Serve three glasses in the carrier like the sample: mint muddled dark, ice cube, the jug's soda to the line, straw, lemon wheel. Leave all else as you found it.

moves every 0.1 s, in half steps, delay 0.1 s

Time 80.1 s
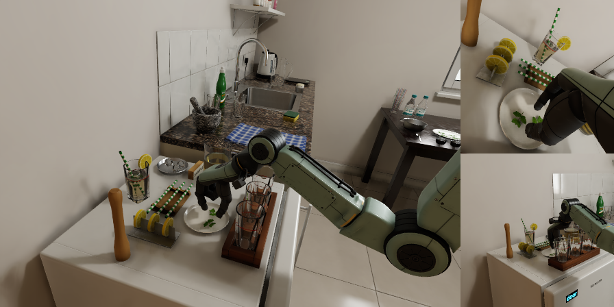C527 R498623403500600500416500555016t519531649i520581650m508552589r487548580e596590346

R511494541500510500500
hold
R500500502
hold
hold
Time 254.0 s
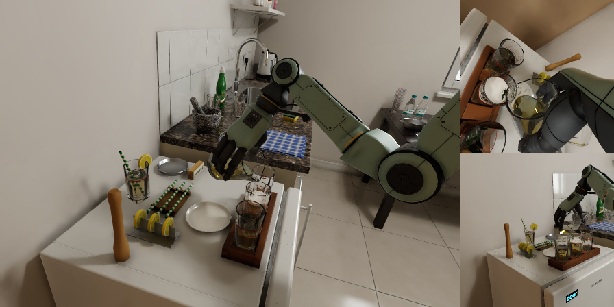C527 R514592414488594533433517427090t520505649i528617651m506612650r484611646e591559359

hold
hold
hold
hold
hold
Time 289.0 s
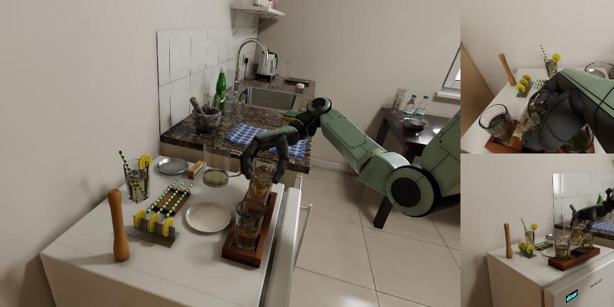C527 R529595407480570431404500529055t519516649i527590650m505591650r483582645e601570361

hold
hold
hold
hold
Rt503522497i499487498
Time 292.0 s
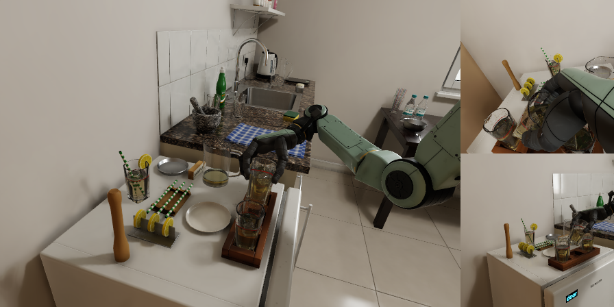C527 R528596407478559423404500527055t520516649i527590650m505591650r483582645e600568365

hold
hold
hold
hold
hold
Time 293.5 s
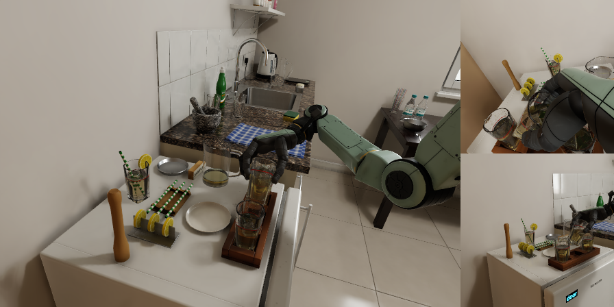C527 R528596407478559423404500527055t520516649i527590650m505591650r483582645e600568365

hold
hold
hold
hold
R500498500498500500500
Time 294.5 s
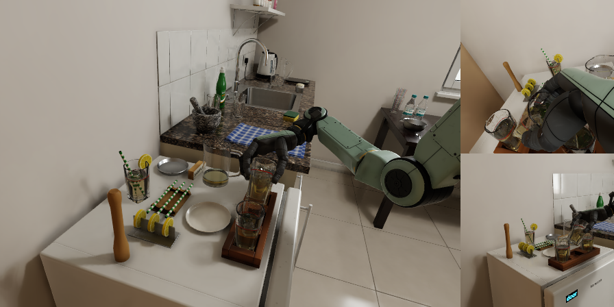C527 R528596407477556421404499527055t519516649i527590650m505591650r483582645e600568366

hold
hold
hold
hold
hold
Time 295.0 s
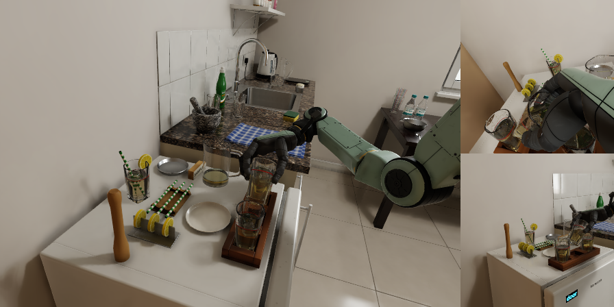C527 R528596407477556421404499527055t519516649i527590650m505591650r483582645e600568366

hold
hold
hold
hold
hold
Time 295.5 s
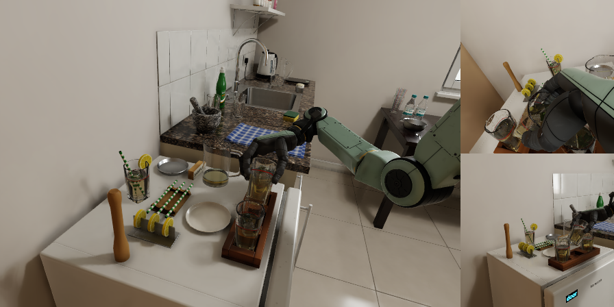C527 R528596407477556421404499527055t519516649i527590650m505591650r483582645e600568366

hold
hold
hold
hold
hold
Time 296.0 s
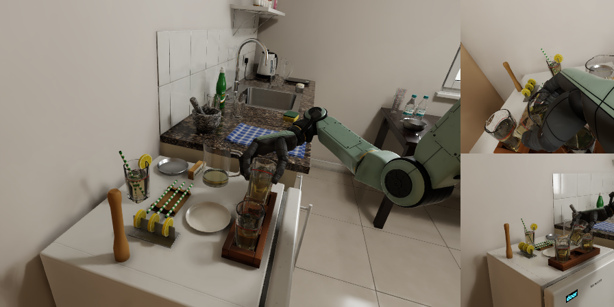C527 R528596407477556421404499527055t519516649i527590650m505591650r483582645e600568366

hold
hold
hold
hold
hold
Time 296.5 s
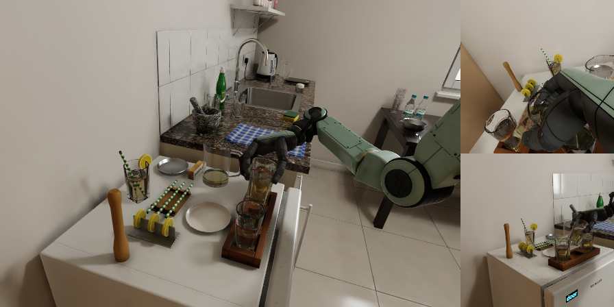C527 R528596407477556421404499527055t519516649i527590650m505591650r483582645e600568366

hold
hold
hold
hold
hold
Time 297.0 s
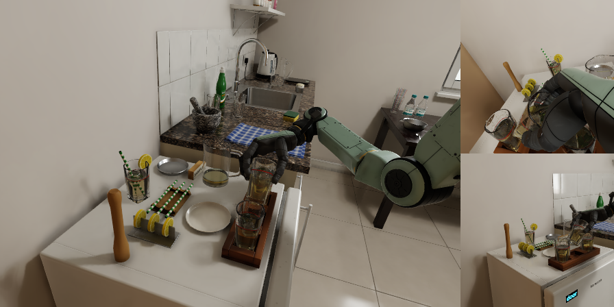C527 R528596407477556421404499527055t519516649i527590650m505591650r483582645e600568366

hold
hold
hold
hold
hold
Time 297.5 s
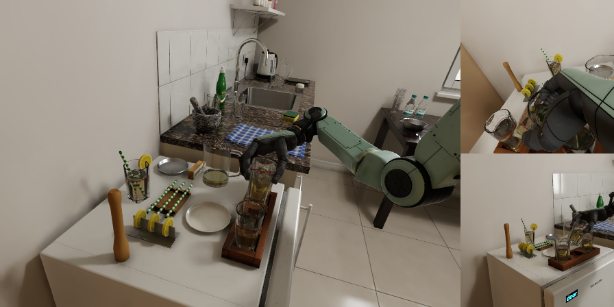C527 R528596407477556421404499527055t519516649i527590650m505591650r483582645e600568366

R500498500496500501500
R500498500492500502500t500521497i501487497r500499500
R500498502490500502500
R500498502492500502500
Rt502522497i500488498
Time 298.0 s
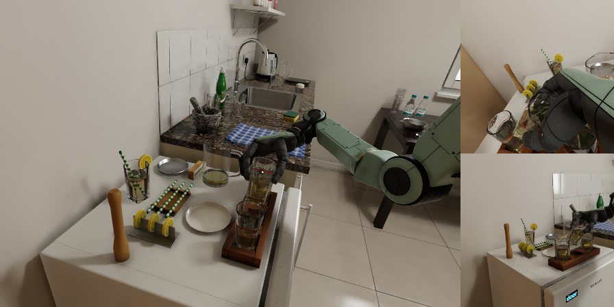C527 R528596407476552418404500527055t518516649i528590650m505591650r483583645e600568367

R502498500t503524497
Ri499487498m501491498r501497500
hold
hold
Rm500492498r500499500
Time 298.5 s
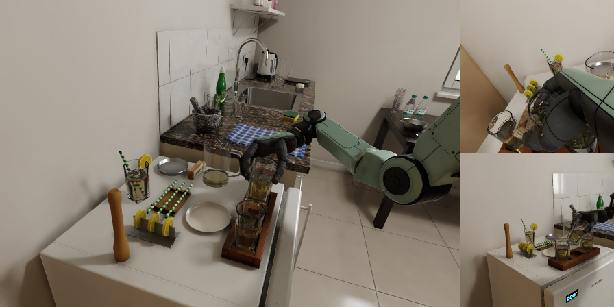C527 R528596407476551417404500527055t518516649i527590650m505591650r484582646e600568368

hold
Rt502523497i500488498
hold
hold
hold
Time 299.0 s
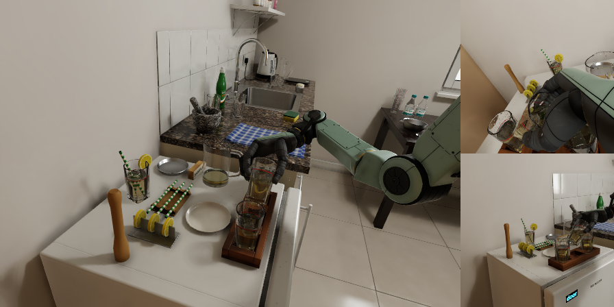C527 R528596407476551417404500528055t518516649i528590650m505591650r483582646e600568368

hold
hold
hold
hold
Rt502522497
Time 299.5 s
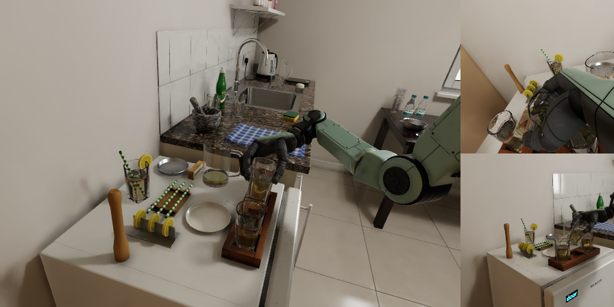C527 R528596407476551417404500528055t518516649i528590650m505591650r483582646e600568368

hold
hold
hold
hold
hold
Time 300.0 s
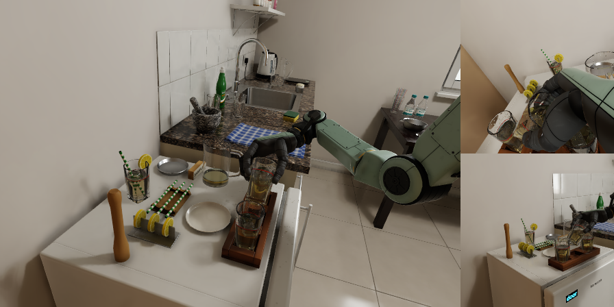C527 R528596407476551417404500528055t518516649i528590650m505591650r483582646e600568368

hold
hold
hold
hold
hold
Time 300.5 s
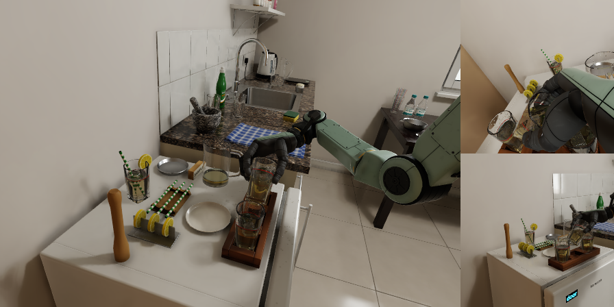C527 R528596407476551417404500528055t518516649i528590650m505591650r483582646e600568368

hold
hold
hold
hold
hold
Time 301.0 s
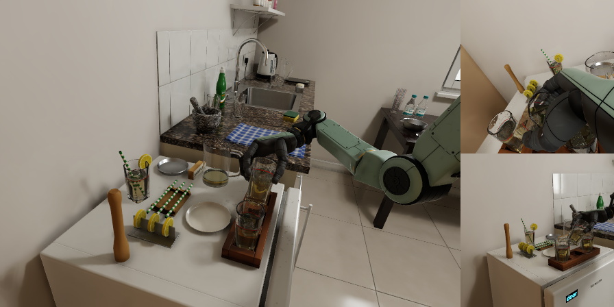C527 R528596407476551417404500528055t518516649i528590650m505591650r483582646e600568368

hold
hold
hold
hold
hold
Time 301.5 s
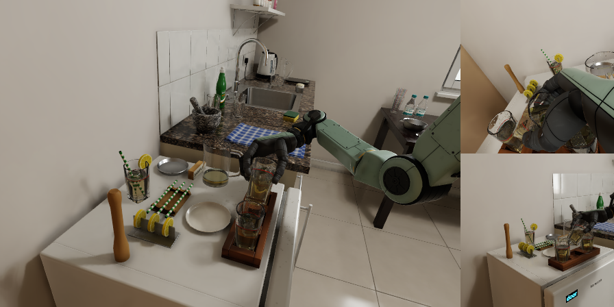C527 R528596407476551417404500528055t518516649i528590650m505591650r483582646e600568368

R500494500512500497500
R500488498525500492500
R499488494530500489500
R498490492530500489500
R497492488529500492500
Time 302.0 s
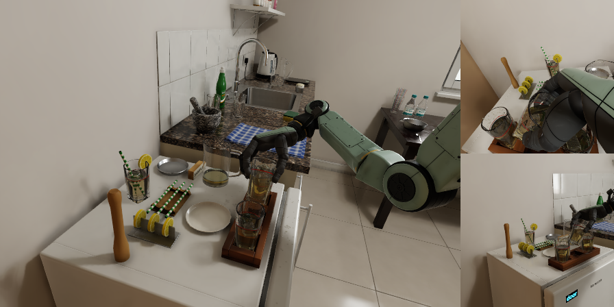C527 R528595407480567429404500528055t518516649i528590650m505591650r483582646e600569364

R497494484525498492500
R497494484525498492500
R496496482525498492500
R496496482525498492500
R494496483525498492500
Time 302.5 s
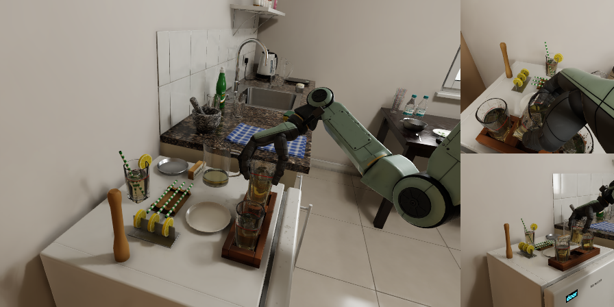C527 R527595404487584448404501526055t518516649i528590650m505591650r483582646e601571356

R494498483525498492500
R497502484523500493500
R497506486523500493500
R497512488525500494500
R497516488525500494500
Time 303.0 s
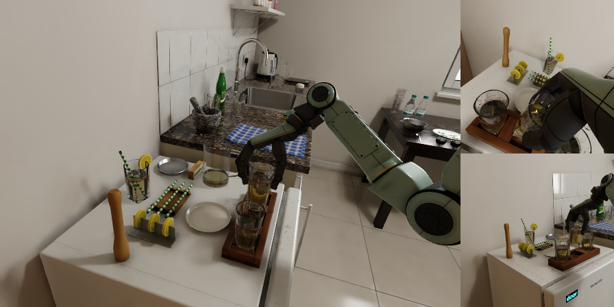C527 R526597400493595470403502526055t519516649i528590650m505591650r483582646e604572347

R497518488523500493500
R498522492515500495500
R499524496508500498500
R500514500504500499500
R500502500
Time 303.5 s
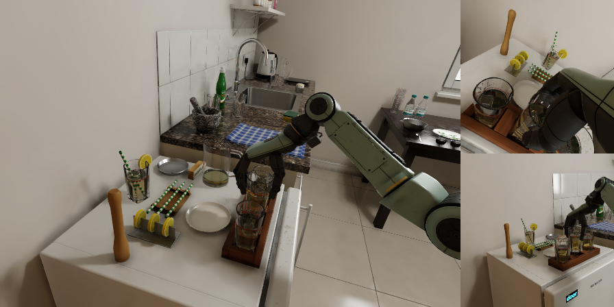C527 R526604399498599484404502527055t519516649i528590650m505591650r483582646e608573340

hold
hold
hold
hold
hold
